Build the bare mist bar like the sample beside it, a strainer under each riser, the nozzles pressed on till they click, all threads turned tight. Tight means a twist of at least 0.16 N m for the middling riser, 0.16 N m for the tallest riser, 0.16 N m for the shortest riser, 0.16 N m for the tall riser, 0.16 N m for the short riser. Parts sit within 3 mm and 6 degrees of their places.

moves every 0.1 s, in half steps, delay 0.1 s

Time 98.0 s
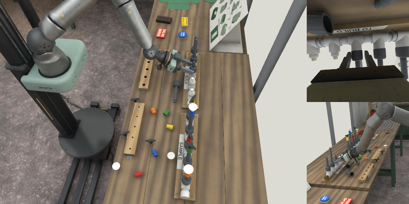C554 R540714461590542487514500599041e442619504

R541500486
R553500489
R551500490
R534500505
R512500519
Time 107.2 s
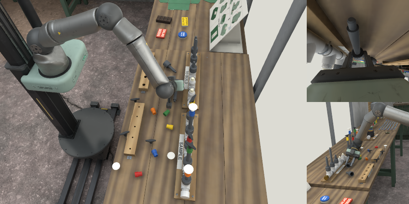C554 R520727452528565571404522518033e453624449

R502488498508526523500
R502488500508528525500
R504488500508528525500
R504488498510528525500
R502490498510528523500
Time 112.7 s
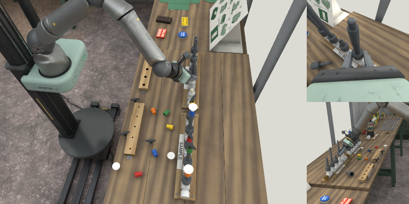C554 R538706444563567539553500415033e445608461

hold
R500508502500500498500
R502518502
R502522500
R500520500
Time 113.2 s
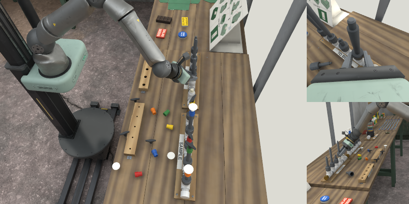C554 R538709444563567539553500415033e446609460

R500518500
R500514500
R500512500
R500512500500502500500
R500506500500512500500
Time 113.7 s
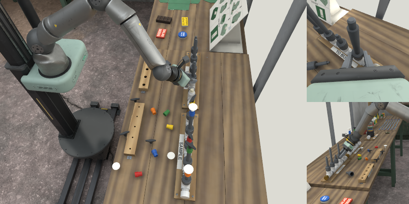C554 R538712444563567539553500415033e447611460

R502502500500524500500
R502502500500530500500
R502502500500530500500e491486531
R502502500500530500500
R502502500500530500500
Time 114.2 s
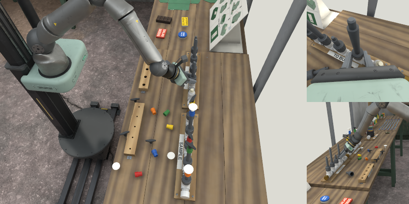C554 R538713444571567523531500405033e445608466

R502502500500530500500
R502500500500530500500
R500500500500524500500
R500500500500516500510
R500500500500508500508
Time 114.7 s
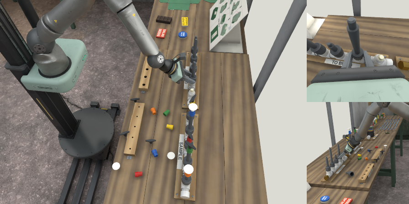C554 R538713444574567504506500400033e443606474

hold
hold
hold
hold
R500502502501500488500
R500504502502500478500
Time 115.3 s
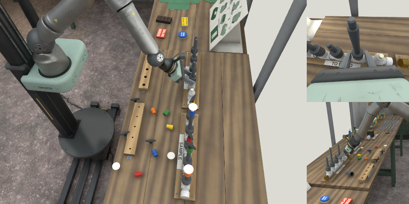C554 R538713444575566503504500400041e444607476

R500504502502500474500
R500502498502502474500
R501500490500502474500e518538522
R503502488500500476500
R521500490499500484500
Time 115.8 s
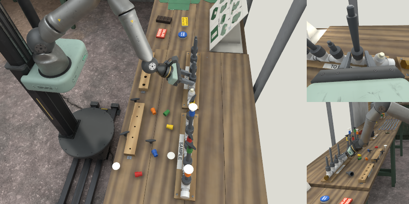C554 R538714443589546503503500400041e448616482

R543500496
R554500497
R552500499
R531500511
R508498521
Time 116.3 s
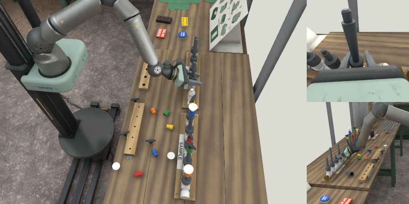C554 R549714443591542503503500400041e451621480

R478498518
R457500506e489486515
R445500505e489484515
R449500504e489484509
R469500491e496492498
